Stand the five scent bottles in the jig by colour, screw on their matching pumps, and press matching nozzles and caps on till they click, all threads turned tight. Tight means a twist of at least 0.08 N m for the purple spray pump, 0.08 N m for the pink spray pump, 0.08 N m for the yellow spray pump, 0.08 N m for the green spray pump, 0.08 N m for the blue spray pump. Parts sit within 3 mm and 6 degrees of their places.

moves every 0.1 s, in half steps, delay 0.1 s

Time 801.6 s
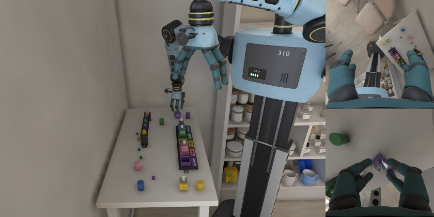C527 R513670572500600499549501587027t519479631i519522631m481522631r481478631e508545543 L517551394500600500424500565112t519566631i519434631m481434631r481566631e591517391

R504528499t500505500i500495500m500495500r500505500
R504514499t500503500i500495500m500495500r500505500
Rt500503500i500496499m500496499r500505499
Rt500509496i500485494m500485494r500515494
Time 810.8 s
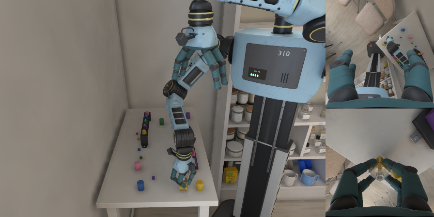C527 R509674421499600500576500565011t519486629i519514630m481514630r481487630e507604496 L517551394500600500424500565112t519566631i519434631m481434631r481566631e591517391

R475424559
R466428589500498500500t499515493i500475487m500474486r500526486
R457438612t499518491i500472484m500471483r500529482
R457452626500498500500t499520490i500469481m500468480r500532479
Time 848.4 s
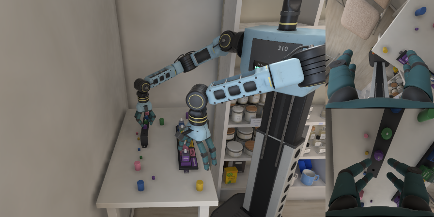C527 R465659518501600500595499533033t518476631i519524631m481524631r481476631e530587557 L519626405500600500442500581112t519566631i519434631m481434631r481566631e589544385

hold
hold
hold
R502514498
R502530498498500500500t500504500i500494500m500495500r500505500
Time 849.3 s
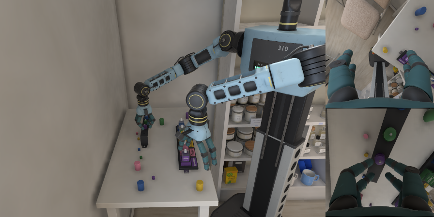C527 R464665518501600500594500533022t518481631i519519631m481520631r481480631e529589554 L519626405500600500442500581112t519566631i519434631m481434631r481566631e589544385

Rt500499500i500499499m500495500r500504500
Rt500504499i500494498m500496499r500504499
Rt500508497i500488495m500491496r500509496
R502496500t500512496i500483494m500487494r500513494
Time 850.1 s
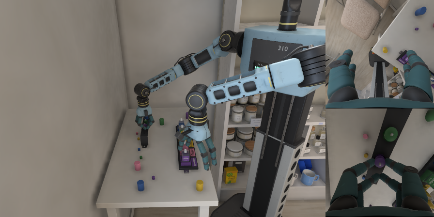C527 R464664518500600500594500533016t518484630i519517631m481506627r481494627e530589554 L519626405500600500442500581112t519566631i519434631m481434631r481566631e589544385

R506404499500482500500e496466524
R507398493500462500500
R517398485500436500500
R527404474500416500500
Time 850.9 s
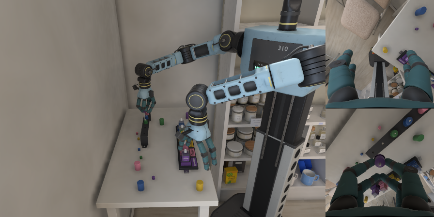C527 R469636513499600500561500579016t518484630i519517631m481506627r481494627e528576563 L519626405500600500442500581112t519566631i519434631m481434631r481566631e589544385

R553480443498400500500
R553490443498400500500
R555496445500400500500
R553500445500400500500
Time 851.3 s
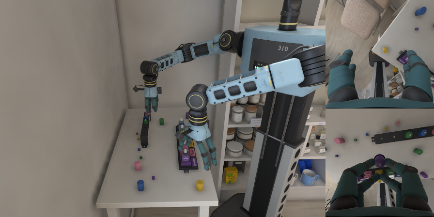C527 R479631502499600500500500600016t518484630i519517631m481506627r481494627e527575562 L519626405500600500442500581112t519566631i519434631m481434631r481566631e589544385

R552504446500400500500
R551506444498400498500
R550508446500400498500
R550510446500402500500e493530472
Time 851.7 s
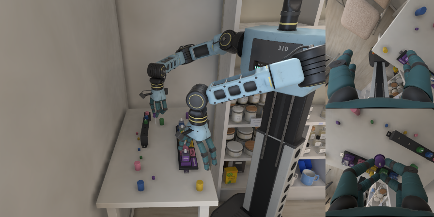C527 R487632493500600500446500584016t518484630i519517631m481506627r481494627e526578559 L519626405500600500442500581112t519566631i519434631m481434631r481566631e589544385

R552514446500402500500
R553516445498402500500
R553518443498400500500
R555520441498400500500
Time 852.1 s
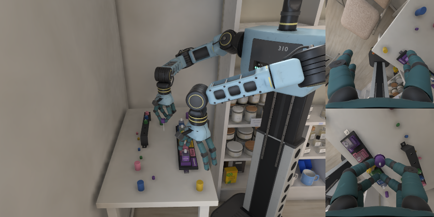C527 R494635486500600500412500548016t518484630i519517631m481506627r481494627e525582555 L519626405500600500442500581112t519566631i519434631m481434631r481566631e589544385

R558522439500400500500
R560526436500400500500
R563530434500404500500
R561532434500410500500
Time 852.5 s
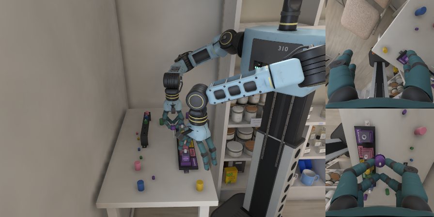C527 R504639474500600500401500485016t518484630i519517631m481506627r481494627e523587547 L519626405500600500442500581112t519566631i519434631m481434631r481566631e589544385

R553532445500428500500
R540528458498448500500
R525518476498470500500
hold
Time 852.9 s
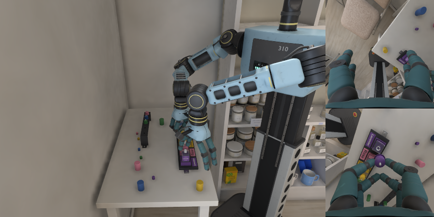C527 R512644465500600500415500447016t518484630i519517631m481506627r481494627e523591541 L519626405500600500442500581112t519566631i519434631m481434631r481566631e589544385

hold
hold
hold
R504504501500500502500
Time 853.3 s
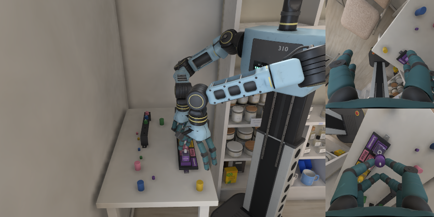C527 R513645465500600500417500444016t518484630i519517631m481506627r481494627e523591541 L519626405500600500442500581112t519566631i519434631m481434631r481566631e589544385

R504512501497500504500
R504534501
R504552501
R504572501500500502500e518526493
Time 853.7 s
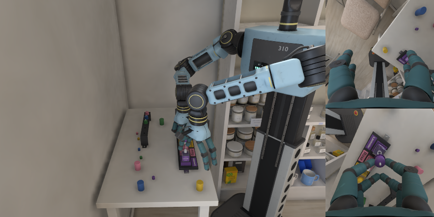C527 R513650465498600499417498444016t518484630i519517631m481506627r481494627e524592541 L519626405500600500442500581112t519566631i519434631m481434631r481566631e589544385

R504582499
R504570501
R504550501
R504526501
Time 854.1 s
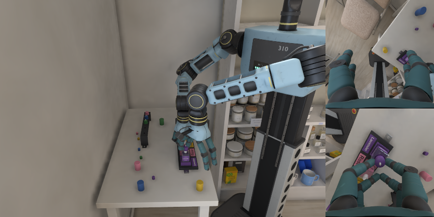C527 R513661465498600499417498444016t518484630i519517631m481506627r481494627e526595540 L519626405500600500442500581112t519566631i519434631m481434631r481566631e589544385

hold
hold
hold
R506502501500524500500i500482493m500495498r500505498
R510502502500552500500
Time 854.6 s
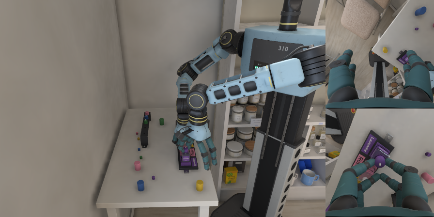C527 R513663465498600498417497444016t518484630i519517631m481506627r481494627e527596540 L519626406500600500442500581112t519566631i519434631m481434631r481566631e589544385

R518500503502592500500t500511496i500481492m500494497r500506497
R522500502502622500500e528532493
R525500498502642500500e535540488
R525502494502650500500e540544483
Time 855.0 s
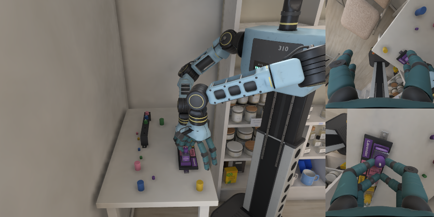C527 R515663465498600499402498482016t518484630i519517631m481506627r481494627e529599540 L519626406500600500442500581112t519566631i519434631m481434631r481566631e589544385

R524502490502652500500e541544477
R521502485502654500500e540540473
R518502481502654500500e526530470
R514500478502654500500e509518471
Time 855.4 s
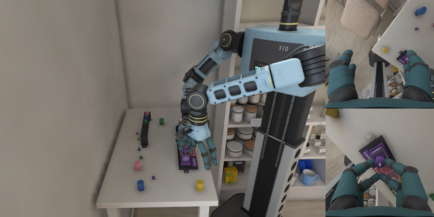C527 R519663464499600502422498563016t518484630i519517631m481506627r481494627e536605538 L519626405500600500442500581112t519566631i519434631m481434631r481566631e589544385

R508500477502654500500e497508471
R502500476502652500500e495504473
R498500477502652500500e499506471
R494500479502652500500e498504475
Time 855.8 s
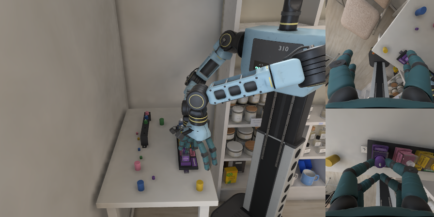C527 R520663461501600503498497600016t518485630i519517631m481506627r481494627e537608534 L519626405500600500442500581112t519566631i519434631m481434631r481566631e589544385

R489500480500654500500e496502479
R485500483500654500500e502504480
R482500489500652500500e501504486
R481500493500652500500e504506489
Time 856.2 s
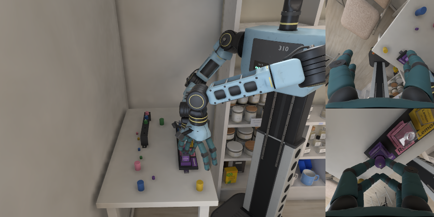C527 R518663457503600502575497566016t518485630i519517631m481506627r481494627e537608530 L519626405500600500441500581112t519566631i519434631m481434631r481566631e589544385

R478500498502652500500e503504494
R479500502502648500500e502502498
R483500505500628500500e502500502
R489500506500600500500t500508497i500485494m500496498r500504498e504502503
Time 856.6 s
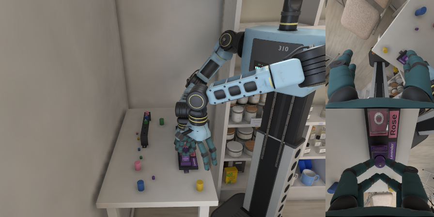C527 R514663456503600499599497485016t518485630i519517631m481506627r481494627e537609529 L519626405500600500441500581112t519566631i519434631m481434631r481566631e589544385

R493500505500562500500t500503499i500495498m500499499r500501499
Rt500499500i500501500m500501500r500499500
Rt500497500i500503500m500503500r500497500
Rt500495500i500504500m500505500r500495500
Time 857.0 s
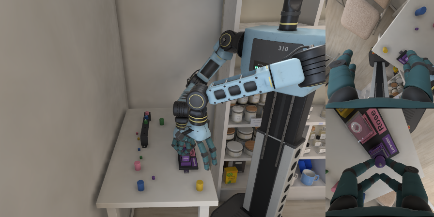C527 R513664457503600498582497443019t518483630i519519631m481507627r481493627e538609530 L519626405500600500442500581112t519566631i519434631m481434631r481566631e589544385

Rt500494500i500505499m500510502r500490502
Rt500496501i500503500m500511503r500489503
R504498501i500501500m500509503r500490503
R504498501500496500500m500506502
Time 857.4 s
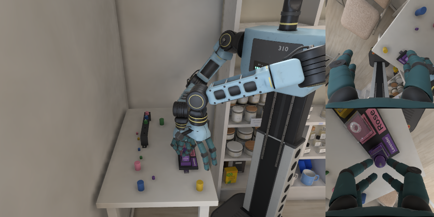C527 R512664457503600498582497443029t518478630i519523631m481515629r481485629e538610530 L519626405500600500442500581112t519566631i519434631m481434631r481566631e589544385

R506498499500476500500m500504501r500496501
R509498496500450500500
R516498493500412502500r500498501
R519498493500382502500
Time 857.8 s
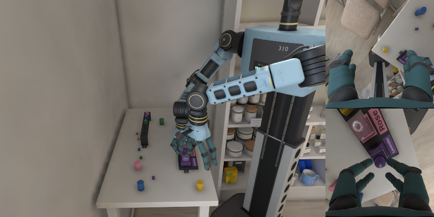C527 R513664457503600499588497452029t518477631i519523631m481521630r481479630e537609530 L519626405500600500442500581112t519566631i519434631m481434631r481566631e589544385

R525498498500362502500
R524498502500354500500
R525498507498350500500
R523498510498350500500
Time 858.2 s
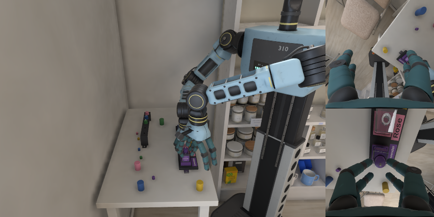C527 R517664456502600501595498533029t518477631i519523631m481522631r481477631e531603531 L519626405500600500442500581112t519566631i519434631m481434631r481566631e589544385

R520498516498350500500
R517498519498352500500
R513498521498352500500e481472517
R508498522498352500500
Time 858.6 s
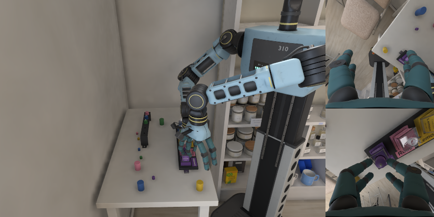C527 R519664458501600501547498588029t518477631i519523631m481522631r481477631e527599533 L519626405500600500442500581112t519566631i519434631m481434631r481566631e589544385

R502498523498350500500
R498498524498350500500
R492498521498350500500
R489498518498352500500
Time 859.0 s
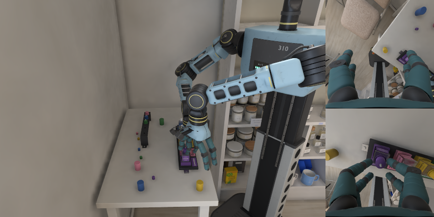C527 R520663462500600501464499593029t518477631i519523631m481522631r481477631e524594537 L519626405500600500442500581112t519566631i519434631m481434631r481566631e589544385

R485498516498352500500
R484498511498352500500
R481498507500350500500
R479498502500354500500
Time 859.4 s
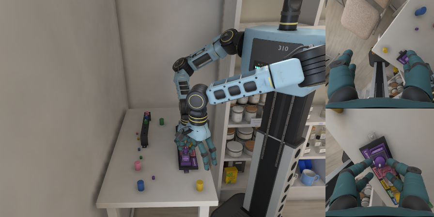C527 R517663465500600500403500524029t518477631i519523631m481522631r481477631e520587539 L519626405500600500442500581112t519566631i519434631m481434631r481566631e589544385

R482498499500374500500
R486498498500402498500
R492498497500438498500
R498498498
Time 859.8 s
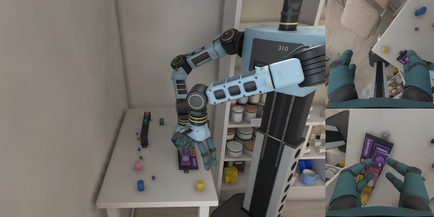C527 R513663465500600500410500456029t518477631i519523631m481522631r481477631e518585537 L519626405500600500442500581112t519566631i519434631m481434631r481566631e589544385

hold
hold
hold
Rt500505500i500495500m500496501r500505500
R502498500500500502500t500511500i500489500m500490501r500511500
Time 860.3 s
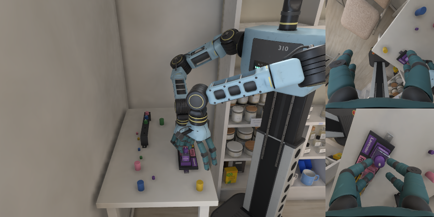C527 R513663465501600500414501449029t518477631i519523631m481522631r481477631e518585537 L519626405500600500442500581112t519566631i519434631m481434631r481566631e589544385

Rt500503499i500496499m500497499r500505499
Rt500506498i500491497m500491497r500510497
R502500500t500509496i500485494m500487494r500513494
R504500501500504500500t500511496i500484494m500486494r500514494
